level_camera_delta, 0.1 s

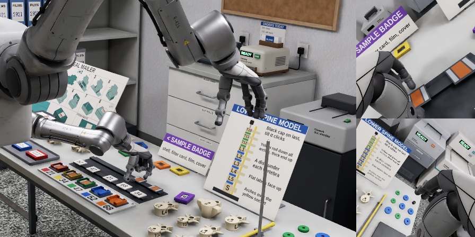R 153 382 1308, 0 100 0, 77 0 64, 104, tips 9 -10 133, 25 112 135, 7 113 135, -11 113 131. L -94 768 1809, 0 100 1, -76 0 -65, 21, tips 15 -24 123, 17 -77 124, 7 -47 80, -11 -43 71. Base. Camera 782, 1 29 96, 100 -5 0

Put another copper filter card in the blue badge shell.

R500500500 L500500500500500500492t501494500i501505500m500500500r500499499 B500500500
